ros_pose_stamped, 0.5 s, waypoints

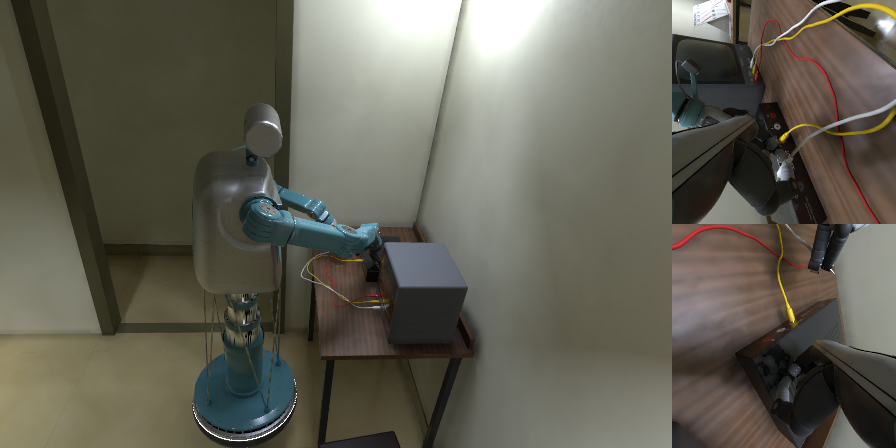R 586 4 62, 42 -41 -81, 16 91 -38, 0, tips 17 39 106, 20 48 107, 7 45 63. L 477 193 76, 60 33 -73, -31 94 17, 1, tips 18 -34 106, 19 -56 107, 7 -45 63. Base. Camera -92 -1327 1149, 28 81 -51, 96 -27 8
right_pose: {position: {x: 0.5857, y: 0.0042, z: 0.0619}, orientation: {x: 0.035, y: 0.950, z: -0.210, w: 0.230}}
right_gripper: {position: 0.0000}
right_thumb: {thumb_x: 0.0170, thumb_y: 0.0392, thumb_z: 0.1058}
right_index: {index_x: 0.0198, index_y: 0.0481, index_z: 0.1068}
right_middle: {middle_x: 0.0067, middle_y: 0.0447, middle_z: 0.0627}
left_pose: {position: {x: 0.4767, y: 0.1925, z: 0.0762}, orientation: {x: -0.117, y: 0.923, z: 0.135, w: 0.341}}
left_gripper: {position: 0.0014}
left_thumb: {thumb_x: 0.0179, thumb_y: -0.0342, thumb_z: 0.1065}
left_index: {index_x: 0.0186, index_y: -0.0560, index_z: 0.1073}
left_middle: {middle_x: 0.0066, middle_y: -0.0452, middle_z: 0.0632}
base: {forward: 0.0000, left: 0.0000, turn_left: 0.000}

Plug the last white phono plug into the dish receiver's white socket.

right_pose: {position: {x: 0.5842, y: 0.0005, z: 0.0518}, orientation: {x: 0.033, y: 0.948, z: -0.218, w: 0.227}}
right_gripper: {position: 0.0005}
right_thumb: {thumb_x: 0.0195, thumb_y: 0.0550, thumb_z: 0.0965}
right_index: {index_x: 0.0219, index_y: 0.0374, index_z: 0.0984}
right_middle: {middle_x: 0.0067, middle_y: 0.0447, middle_z: 0.0626}
left_pose: {position: {x: 0.4816, y: 0.1122, z: 0.0522}, orientation: {x: 0.059, y: 0.951, z: 0.117, w: 0.278}}
left_gripper: {position: 0.0000}
left_thumb: {thumb_x: 0.0185, thumb_y: -0.0472, thumb_z: 0.1000}
left_index: {index_x: 0.0211, index_y: -0.0434, index_z: 0.1002}
left_middle: {middle_x: 0.0066, middle_y: -0.0451, middle_z: 0.0636}
base: {forward: 0.0001, left: 0.0000, turn_left: 0.000}
